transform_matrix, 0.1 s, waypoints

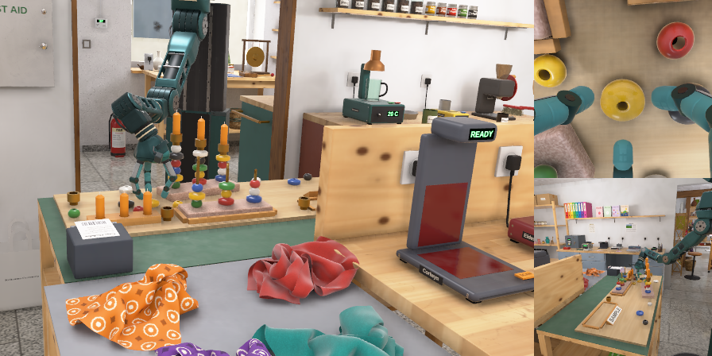R 590 16 56, -1 0 -100, -5 -100 0, 56, tips 0 -36 152, 31 18 152, -32 18 152. Base. Camera 2102 446 525, -96 -7 -26, -9 99 6
matrix: 0.999 -0.049 -0.005 0.590 -0.049 -0.999 -0.001 0.016 -0.005 0.001 -1.000 0.056; gripper: 0.056; thumb: 0.000 -0.036 0.152; index: 0.031 0.018 0.152; middle: -0.032 0.018 0.152
base: 0.000 0.000 0.000

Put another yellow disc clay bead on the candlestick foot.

matrix: 0.999 -0.050 -0.001 0.590 -0.050 -0.999 -0.001 0.016 -0.001 0.001 -1.000 0.056; gripper: 0.055
